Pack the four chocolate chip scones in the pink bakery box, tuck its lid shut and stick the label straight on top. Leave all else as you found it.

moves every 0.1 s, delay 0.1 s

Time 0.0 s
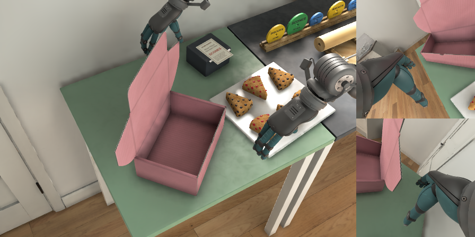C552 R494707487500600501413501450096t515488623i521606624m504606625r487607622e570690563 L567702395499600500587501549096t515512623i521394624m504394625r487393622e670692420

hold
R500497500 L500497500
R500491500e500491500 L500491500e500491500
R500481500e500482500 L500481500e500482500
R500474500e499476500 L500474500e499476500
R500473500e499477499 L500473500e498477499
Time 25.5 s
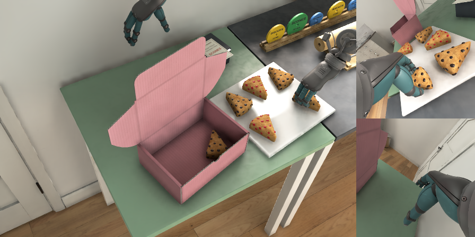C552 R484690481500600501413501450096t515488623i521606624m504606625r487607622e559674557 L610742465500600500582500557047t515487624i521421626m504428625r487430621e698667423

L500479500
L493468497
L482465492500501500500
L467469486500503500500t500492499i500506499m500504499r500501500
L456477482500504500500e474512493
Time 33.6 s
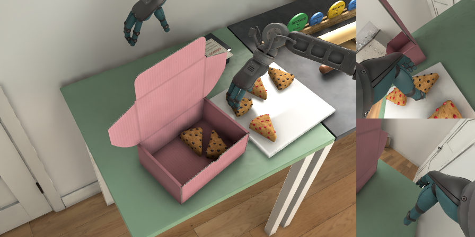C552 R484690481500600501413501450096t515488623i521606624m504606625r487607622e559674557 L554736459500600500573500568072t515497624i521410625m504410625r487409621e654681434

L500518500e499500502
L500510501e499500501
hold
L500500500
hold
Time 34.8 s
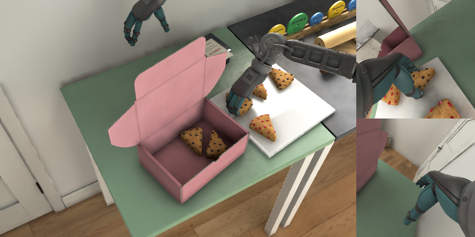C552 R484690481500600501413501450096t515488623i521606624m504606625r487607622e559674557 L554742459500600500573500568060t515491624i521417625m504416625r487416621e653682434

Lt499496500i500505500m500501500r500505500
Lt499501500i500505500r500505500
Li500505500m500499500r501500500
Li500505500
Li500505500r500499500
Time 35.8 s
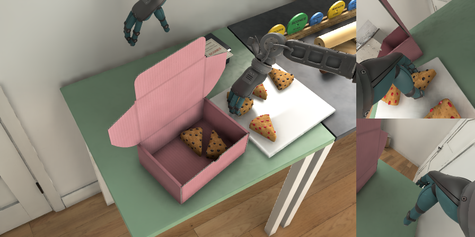C552 R484690481500600501413501450096t515488623i521606624m504606625r487607622e559674557 L554742459500600500573500568053t515490625i521426626m504418625r487419622e653682434

Li500506499m500504500
Lt500493499r500502500
Li500506499r500501500
L500498500t500493499m500502499r500501500
L500486500r500501500
L499473498
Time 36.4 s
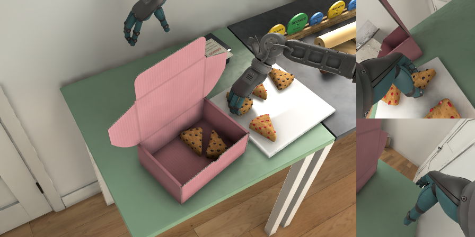C552 R484690481500600501413501450096t515488623i521606624m504606625r487607622e559674557 L554742459500600500573500568050t515489624i521428626m504420625r487420622e654682434

L497462492500503500500
L494457485500506500500
L488457474500511500500t500492500i499506499m500503500r500501500e496493470
L483460466501515500500
L477466460500518500500
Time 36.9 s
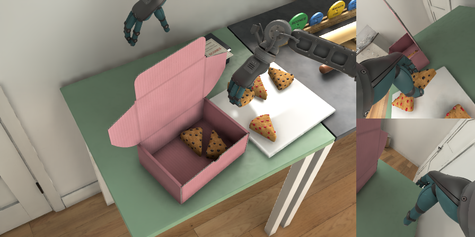C552 R484690481500600501413501450096t515488623i521606624m504606625r487607622e559674557 L551723452500600500580500560048t515488624i521428625m504421625r487421622e653679424

L473470460500519500500
L467477461500519500500
L463482460501518500500
L459489461501518500500e474480472
L457495464500518500500e470479477
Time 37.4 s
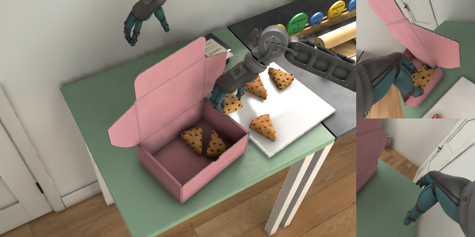C552 R484690481500600501413501450096t515488623i521606624m504606625r487607622e559674557 L536710432500600500595500531047t515487625i521429625m504422625r487422622e643671408

L455500466500517500500
L454504468500516501500
L453508470501515501500
L454511472500514501500
L458512476500513500500
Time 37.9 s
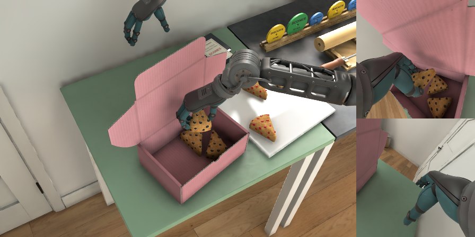C552 R484690481500600501413501450096t515488623i521606624m504606625r487607622e559674557 L513712415500600500600500503046t515487625i521429625m504422625r487422622e625661403

L465512481500510500500
L479508489500506500500
L492504496
Lt501492499i500507499m500502500r500501500
hold
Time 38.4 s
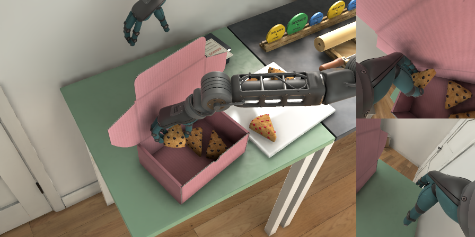C552 R484690481500600501413501450096t515488623i521606624m504606625r487607622e559674557 L501715409500600500600500491046t515486625i521429625m504422625r487422622e614656406

hold
L499509502500498500500
L498520503500497500500
L498533503500497500500
L499538501
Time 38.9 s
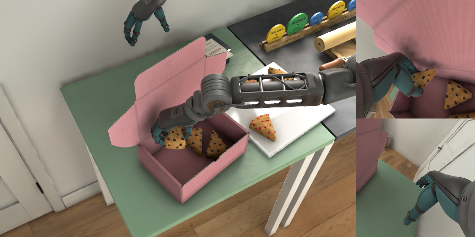C552 R484690481500600501413501450096t515488623i521606624m504606625r487607622e559674557 L501719409500600500600500493045t515486624i521430626m504423625r487422622e613657408

L500541500
L500540500
L500533500
L500524500
L500518500
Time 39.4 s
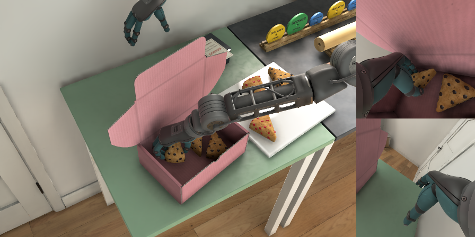C552 R484690481500600501413501450096t515488623i521606624m504606625r487607622e559674557 L500739410500600500600500495045t515486624i521430626m504423625r487422622e606657418

L500516500
L500510500
hold
hold
hold
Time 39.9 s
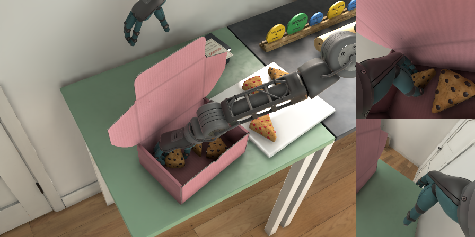C552 R484690481500600501413501450096t515488623i521606624m504606625r487607622e559674557 L500744410500600500600500495044t515486624i521430625m504423625r487422622e603655421

L500501500t500495500i500504499r500501500
Lt500498500i500501500m500501500
Lt500501500i500499500m500499500r500499500
L501501500t500503500i500496500m500496500r500496500
Lt500505500i500495500m500494500r500493500
Lt500507500i500485500m500493500r500493500
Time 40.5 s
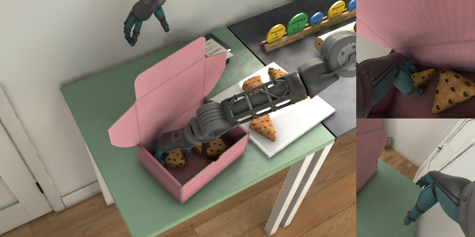C552 R484690481500600501413501450096t515488623i521606624m504606625r487607622e559674557 L500745410500600500600500495049t515488624i521428626m504421625r487421622e603655421

Lt500503500i500488500m500496500
Lt501500500i500492500
Lt500498500
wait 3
L499498500
L499487500
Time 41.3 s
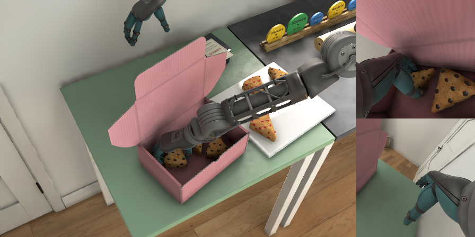C552 R484690481500600501413501450096t515488623i521606624m504606625r487607622e559674557 L500745410500600500600500495061t515491624i521415626m504416625r487415622e603655421

L499473500
L501459499
L501451499e521502472
L502447501e518498473
L505449504500498500500
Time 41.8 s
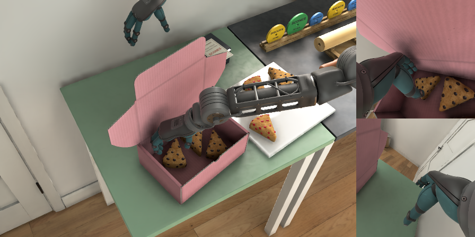C552 R484690481500600501413501450096t515488623i521606624m504606625r487607622e559674557 L501725410500600500600500495061t515491624i521415626m504416625r487415622e613657410

L518464514500494500500
L533482525500490500500
L544497532501488499500
L545502534501487500500
L544504534500488500500
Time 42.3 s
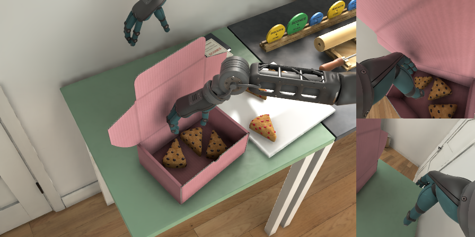C552 R484690481501600501413501450096t515488623i521606624m504606625r487607622e559674557 L516716421500600500599500511061t515491624i521415626m504416625r487415622e630665406

L543505536500489500500
L543505537500489499500
L543504536500489499500
L543504536500490500500e530513513
L543504536500491500500
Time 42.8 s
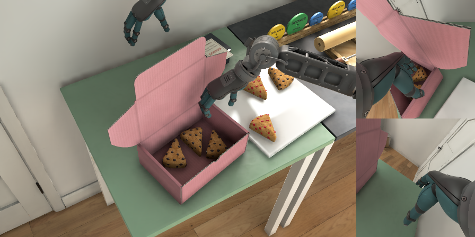C552 R483690481501600501413501450096t515488623i521606624m504606625r487607622e559674557 L538717439500600500595500530061t515491624i521415626m504416625r487415622e647674412

L543504536500491499500
L542503537500491499500
L542504538500491500500
L543504537500491500500
L543504537500492499500e525506521
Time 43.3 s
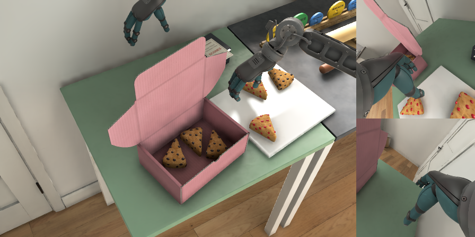C552 R484690481501600501413501450096t515488623i521606624m504606625r487607622e559674557 L559719457499600500589500545061t515491624i521415626m504416625r487415622e661679422

L542503537500492499500e523504520
L541503538500492500500e523503522
L542504538500492500500e524502524
L542504538500492500500e523501524
L541504537499493499500
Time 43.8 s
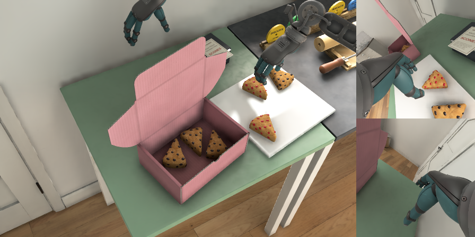C552 R484690481501600501413501450096t515488623i521606624m504606625r487607622e559674557 L580721476500600500582500557061t515491624i521415626m504416625r487415622e673680433

L539503535500493499500
L534503531500494500500
L521501519500496500500
L508500507
L500500500
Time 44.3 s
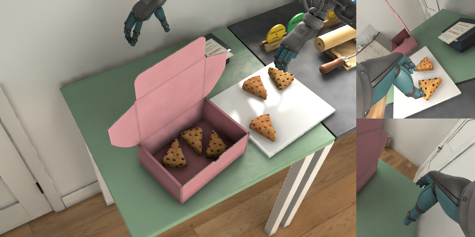C552 R484690481500600501413501450096t515488623i521606624m504606625r487607622e559674557 L593722488500600500577500564061t515491624i521415626m504416625r487415622e680679442

hold
hold
hold
L500509500t500506500i500494500m500493500r500494500
L500518501500499500500
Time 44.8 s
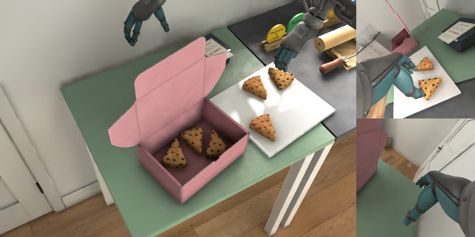C552 R484690481500600501413501450096t515488623i521606624m504606625r487607622e559674557 L593723488500600500577500564063t515492624i521414626m504415625r487414622e681679442

L500528501e497501498
L499531501
L499532500
L500528500
L500523500
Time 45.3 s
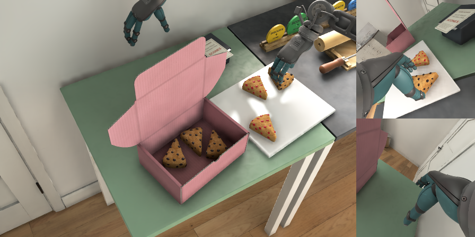C552 R484690481500600501413501450096t515488623i521606624m504606625r487607622e559674557 L593737488500600500576500564073t515497624i521409626m504409625r487409622e679680442

L500517499
L500509499
L500503500
hold
hold
hold
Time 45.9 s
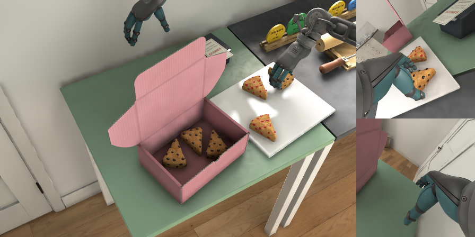C552 R484690481500600501413501450096t515488623i521606624m504606625r487607622e559674557 L593742488500600500576500564073t515497624i521409626m504409625r487409622e679680442

Lt500495500i500504500m500505500r500505500
hold
Lt500495500m500505500r500505500
Lt500495500i500504500m500505500r500505500
Lt500496500m500505500r500505500
Lt500496500i500504500m500505500r500505500
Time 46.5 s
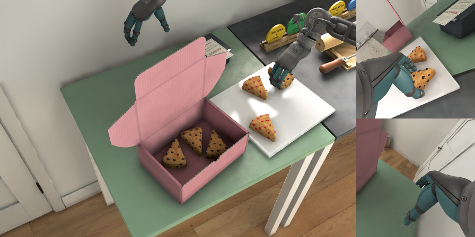C552 R484690481500600501413501450096t515488623i521606624m504606625r487607622e559674557 L593742488500600500576500564059t515490624i521415626m504416625r487417622e679680442

Lt500501500i500504500m500501500r500505500
Li500504500m500499500r500501500
Li500504500r500499500
Li500505500
Li500505500
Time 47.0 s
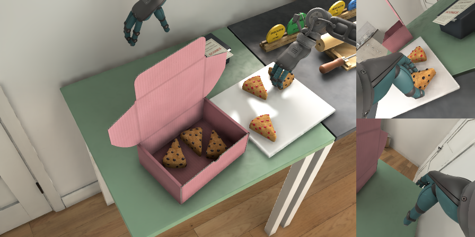C552 R484690481500600501413501450096t515488623i521606624m504606625r487607622e559674557 L593742488500600500576500564058t515491624i521421626m504416625r487418622e679680442

Li500506500
Li500506500
Li500503500
Lt500494500i500502499m500502500r500501500
Lt500490500i500503499
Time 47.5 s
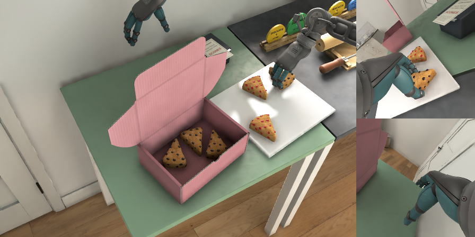C552 R484690481500600501413501450096t515488623i521606624m504606625r487607622e559674557 L593742488500600500576500564055t515492624i521426626m504417625r487418622e679680442

hold
Li500505499m500503499r500501500
Li500506499
hold
Lt501493499m500502500
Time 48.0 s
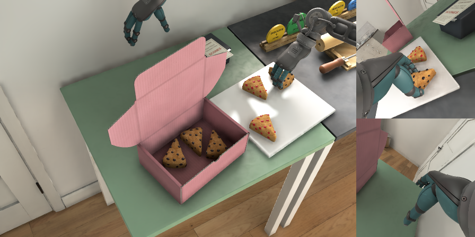C552 R484690481500600501413501450096t515488623i521606624m504606625r487607622e559674557 L593742488500600500576500564051t515489625i521427625m504419625r487419622e679680442

L500498500r500501500
L500486500
L498473498e501499496
L491466490t500493500i499507499m500503500r500501500e498500492
L482467479e493501488
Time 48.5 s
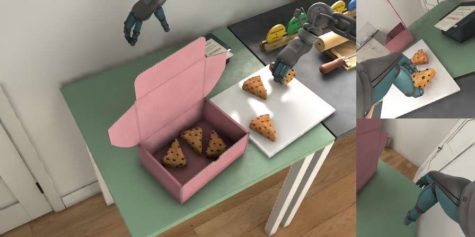C552 R484690481500600501413501450096t515488623i521606624m504606625r487607622e559674557 L592733487500600500576500564049t515488624i521427625m504420625r487420622e679680441

L473473468500501500500
L468480461
L464485457500501500500
L464486457500501500500e480499479
L464487457500502500500e479499478
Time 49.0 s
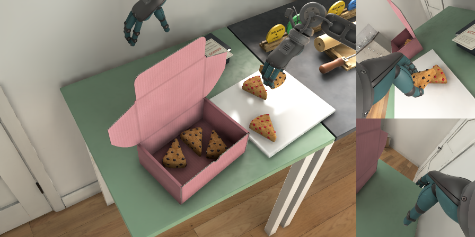C552 R484690481500600501413501450096t515488623i521606624m504606625r487607622e559674557 L577723468500600500578500563048t515487625i521428625m504421625r487420622e672680432

L464487457e478498479
L464488457e478498481
L463488457500501500500e477496481
L463490456499502500500t501492499r500501500e477495481
L463490457e477494482
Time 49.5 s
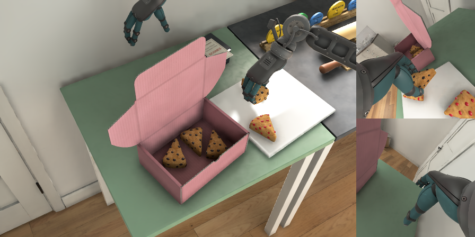C552 R484690481500600501413501450096t515488623i521606624m504606625r487607622e559674557 L559717447500600500579500561047t515487624i521428625m504421625r487420622e661678422

L463491457500502501500e476494483
L463492457e476493483
L463493456500502500500m500502500r500502500
L463494457500502500500
L462496457500502500500
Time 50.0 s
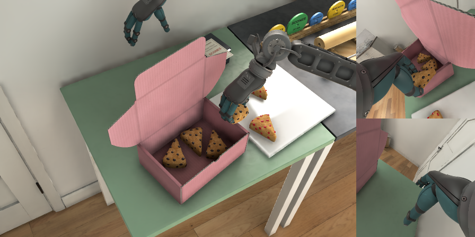C552 R484690481500600501413501450096t515488623i521606624m504606625r487607622e559674557 L540714425500600500581500558046t515486624i521428625m504422625r487422622e648675414

L462498458500502501500
L462501458500502501500
L463503458500502501500
L467505463500502500500
L473505470500502500500i500506499r500502499e476487493
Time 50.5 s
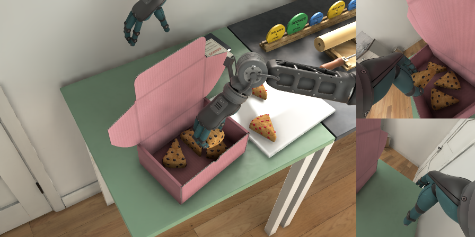C552 R484690481500600501413501450096t515488623i521606624m504606625r487607622e559674557 L522715404500600500583500555046t515486624i521428625m504422625r487422622e634669410

L485504483
L495501493
hold
L500500501
hold
